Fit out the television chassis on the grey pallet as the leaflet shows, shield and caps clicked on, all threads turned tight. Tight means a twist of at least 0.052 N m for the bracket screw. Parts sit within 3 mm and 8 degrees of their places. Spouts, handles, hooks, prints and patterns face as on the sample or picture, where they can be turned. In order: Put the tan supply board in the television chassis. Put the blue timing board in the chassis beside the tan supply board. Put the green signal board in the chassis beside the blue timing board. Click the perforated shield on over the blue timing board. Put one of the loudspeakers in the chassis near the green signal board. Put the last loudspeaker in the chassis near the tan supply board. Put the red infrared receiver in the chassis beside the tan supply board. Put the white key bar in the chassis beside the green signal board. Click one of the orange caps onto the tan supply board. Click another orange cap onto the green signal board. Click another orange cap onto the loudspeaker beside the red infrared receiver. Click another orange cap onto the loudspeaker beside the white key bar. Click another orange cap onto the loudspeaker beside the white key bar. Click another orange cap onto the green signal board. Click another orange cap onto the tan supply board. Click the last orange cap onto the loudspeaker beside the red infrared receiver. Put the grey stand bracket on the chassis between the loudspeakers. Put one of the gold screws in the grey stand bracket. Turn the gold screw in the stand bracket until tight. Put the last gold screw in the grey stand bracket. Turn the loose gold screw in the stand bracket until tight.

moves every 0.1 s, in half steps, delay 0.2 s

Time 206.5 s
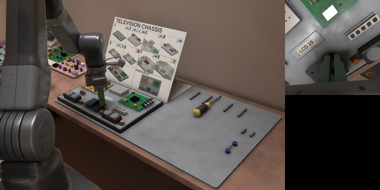C530 R450657502500600500512500401006e428520457

R501502498500612500500
R501502498500604500510
R501502498500564500506
R501502498500522500500
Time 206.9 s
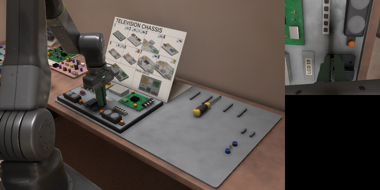C530 R450657502500600500442500418006e428520457

hold
R501500498500492500500
R500484500500454500500
R501468498500414500500
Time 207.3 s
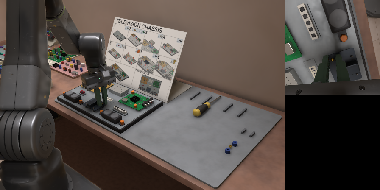C530 R450657501500600500415500447012e428520457

R499474497500398500500
R499490497500394500500
R501498498500394500500
R501498498500394500500
